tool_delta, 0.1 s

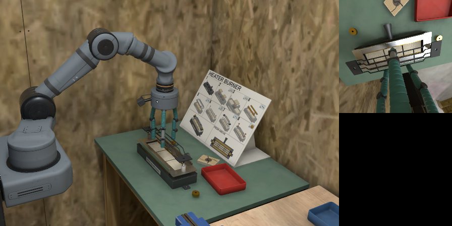R -1 701 1352, 0 100 0, 86 0 -52, 72. Base. Camera 826, 1 40 92, 100 -3 0

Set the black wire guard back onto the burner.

R499501501500500500491
